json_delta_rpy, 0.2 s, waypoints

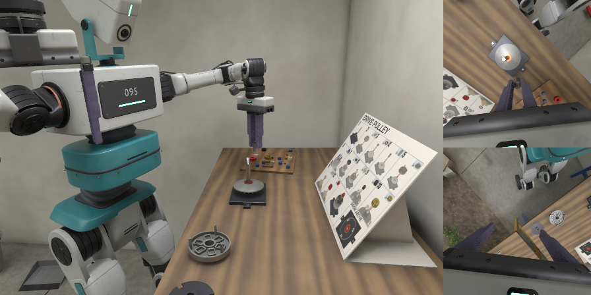R 320 -339 1160, 0 1 -100, 44 90 1, 128. L 395 310 986, 0 1 -100, -94 34 0, 20. Camera 765 -570 1273, -48 83 -30, 87 49 -5

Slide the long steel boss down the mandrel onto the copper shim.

{"right": {"position": {"x": -0.1, "y": 0.0, "z": 0.4}, "rotation": {"roll": 0.1, "pitch": 0.0, "yaw": 0.0}}, "left": {"position": {"x": 1.9, "y": -49.3, "z": 15.0}, "rotation": {"roll": -0.3, "pitch": 0.1, "yaw": 0.0}, "grip": 0.08}}
